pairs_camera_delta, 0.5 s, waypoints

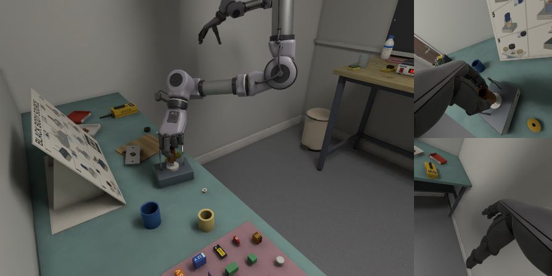R 18 -563 1484, 2 86 51, -97 -11 23, 96, tips 15 -12 123, 26 105 124, 5 106 125, -16 106 122, -40 102 103. L -121 42 829, 2 86 51, 25 -50 83, 22, tips 15 -26 124, 22 -63 126, 5 -63 125, -12 -43 55, -28 -40 51. Base. Camera 564, -2 -86 -51

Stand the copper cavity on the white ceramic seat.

R: position x=+0 y=+0 z=+0 | L: position x=+0 y=+19 z=+11 rotation rx=+0.0 ry=+0.0 rz=+0.1 grip=-15 thumb thumb_x=+2 thumb_y=-16 thumb_z=-4 index index_x=-1 index_y=+9 index_z=-3 middle middle_x=+0 middle_y=+8 middle_z=-3 ring ring_x=+0 ring_y=+0 ring_z=+0 little little_x=+0 little_y=+0 little_z=+0 | base forward=+0 left=+0 turn_left=+0.0
